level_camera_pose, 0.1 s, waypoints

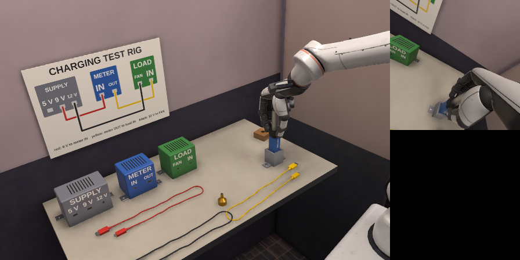R 211 559 983, 0 100 0, -37 0 93, 28, tips 21 40 177, 34 88 178, 9 90 178, -14 61 79, -31 59 72. Camera 689, -4 48 87, 100 8 0
R553640496500600500463500593028t500500500i500500500m500500500r500500500l500500500

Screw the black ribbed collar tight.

R553639496500600500526500597014t503520495i498491497m499489496l501500500
